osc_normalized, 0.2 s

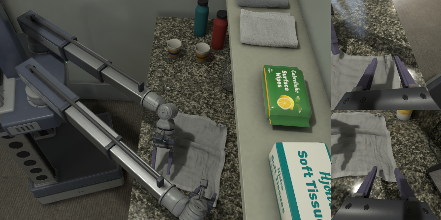R 610 -760 57, 44 51 -73, 76 -65 0, 50. L 465 -630 57, -29 -61 -74, -91 42 0, 50. Camera 364 -1160 1174, 14 58 -80, 97 -25 -1

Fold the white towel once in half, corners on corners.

[-0.044, -0.051, 0.058, 0.057, -0.055, 0.000, -0.24, 0.027, 0.062, 0.052, -0.076, 0.030, 0.001, -0.24]
